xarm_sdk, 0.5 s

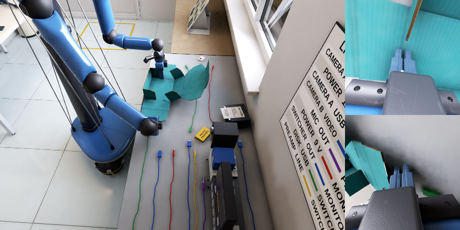R 543 -198 761, -11 66 -74, 21 -71 -67, 5. L 430 194 760, 13 -8 -99, 22 -97 11, 6. Base. Camera 860 -898 1720, -20 63 -75, 95 32 1
right.set_servo_cartesian([542.8, -198.3, 761.2, -137.8, -3.5, 12.9])
right.set_gripper_position(43)
left.set_servo_cartesian([429.8, 193.8, 760.1, 173.8, -5.9, 13.7])
left.set_gripper_position(55)
base.move(0.0, 0.0, 0.0)

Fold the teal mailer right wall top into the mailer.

right.set_servo_cartesian([540.4, -187.2, 779.5, -137.6, -3.9, 12.8])
right.set_gripper_position(386)
left.set_servo_cartesian([430.4, 192.3, 755.3, 180.0, -6.1, 12.6])
left.set_gripper_position(0)
base.move(0.0, 0.1, 0.0)
